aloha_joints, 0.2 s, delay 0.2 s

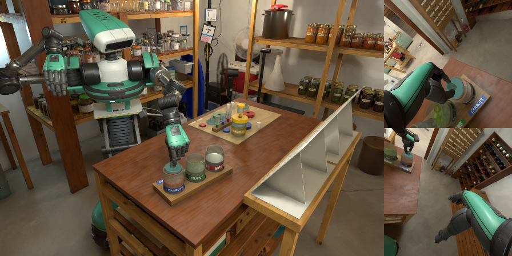R joints 99 64 -47 128 -93 109 -122, 375 -211 359, 0 0 -100, 100 0 0, 96, tips 15 -12 123, 21 106 124, 4 106 125, -13 107 122, -28 104 102. L joints 83 15 -54 45 43 -70 26, 732 155 150, 0 -1 -100, -100 -4 0, 7, tips 16 -31 124, 17 -62 125, 7 -45 63, -10 -43 56, -22 -42 51. Torso joints 285. Base. Camera 1502 -30 686, -85 28 -45, 32 95 0
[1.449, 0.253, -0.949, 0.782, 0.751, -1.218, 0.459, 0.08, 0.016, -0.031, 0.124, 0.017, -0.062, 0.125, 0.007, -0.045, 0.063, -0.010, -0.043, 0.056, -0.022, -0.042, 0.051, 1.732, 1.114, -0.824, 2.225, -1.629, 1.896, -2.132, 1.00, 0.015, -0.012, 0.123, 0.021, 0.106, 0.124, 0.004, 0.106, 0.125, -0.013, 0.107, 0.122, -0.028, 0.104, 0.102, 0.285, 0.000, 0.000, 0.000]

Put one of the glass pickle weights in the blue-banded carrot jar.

[1.408, 0.274, -1.007, 0.798, 0.771, -1.155, 0.492, 0.00, 0.018, -0.048, 0.119, 0.018, -0.047, 0.120, 0.007, -0.045, 0.063, -0.011, -0.043, 0.056, -0.022, -0.041, 0.051, 1.735, 1.113, -0.822, 2.225, -1.626, 1.899, -2.132, 1.00, 0.015, -0.012, 0.123, 0.021, 0.106, 0.124, 0.004, 0.106, 0.125, -0.013, 0.107, 0.122, -0.028, 0.104, 0.102, 0.284, 0.000, 0.000, 0.000]
